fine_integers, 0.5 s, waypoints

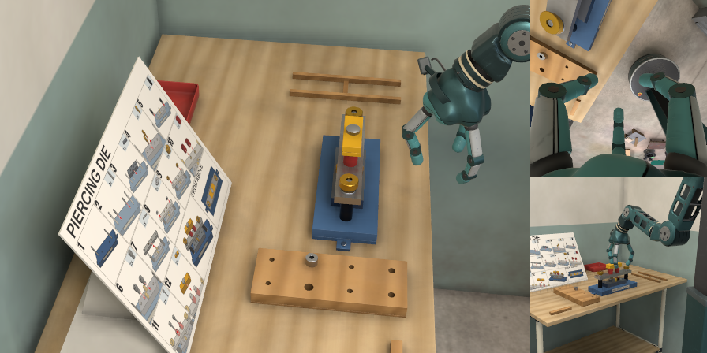R 507 184 987, 0 0 -100, -82 -57 0, 70, tips 0 -43 153, 37 22 153, -37 22 153. Base. Camera 71 1169 1849, 48 -59 -66, -77 -63 0
50693,18391,98716,-27766,14601,-7,6968,0,-4336,15270,3728,2152,15255,-3725,2151,15256,0,0,0

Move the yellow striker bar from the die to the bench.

50566,18546,98716,-27781,14604,-33,6949,0,-4295,15278,3766,2154,15260,-3764,2153,15261,7639,-38,-107
